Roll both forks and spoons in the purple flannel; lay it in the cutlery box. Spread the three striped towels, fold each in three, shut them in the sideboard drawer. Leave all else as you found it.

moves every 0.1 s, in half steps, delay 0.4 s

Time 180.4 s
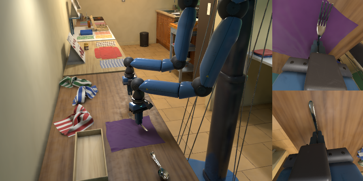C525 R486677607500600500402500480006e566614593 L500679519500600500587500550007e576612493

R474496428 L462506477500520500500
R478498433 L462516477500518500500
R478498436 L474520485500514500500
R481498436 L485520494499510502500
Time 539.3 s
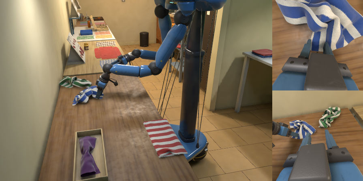C525 R448649677411538474472500596050e570638728 L429685619463593506517500599044e531631614

hold
hold
hold
L500504500501500498496
hold
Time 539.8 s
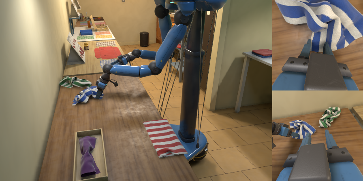C525 R448649677411538474472500596050e570638728 L429686619462592506517500599044e531631614

L501504498500502500496
hold
L502504501500500500496
hold
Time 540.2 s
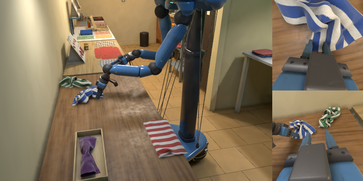C525 R448649677411538474472500596050e570638728 L429686619463593507517499599037e530631614

L502504501500500500496
hold
L502504501500500497496
hold
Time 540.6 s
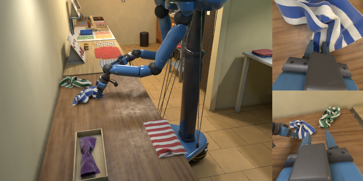C525 R448649677411538474472500596050e570638728 L429686619463592507517500599029e531631614

L501504498500500500496
hold
L501504498500500500496
hold
